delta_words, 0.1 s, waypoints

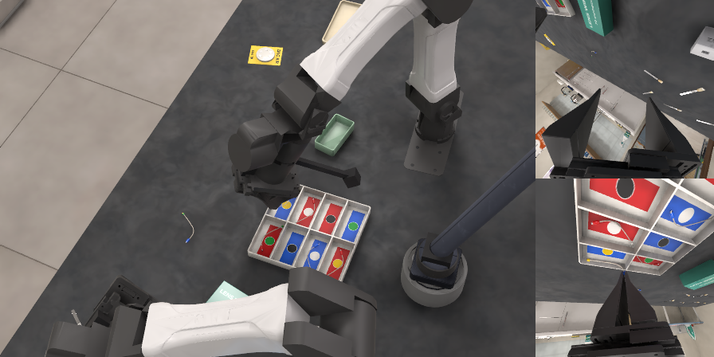R -44 1239 802, -40 92 -5, 15 1 -99, 3. L -224 1170 544, -19 69 70, -61 48 -63, 75. Camera 1282, -4 82 57, 100 4 0

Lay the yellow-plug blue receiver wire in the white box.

R right 0 tipaway 0 close 3 L right 0
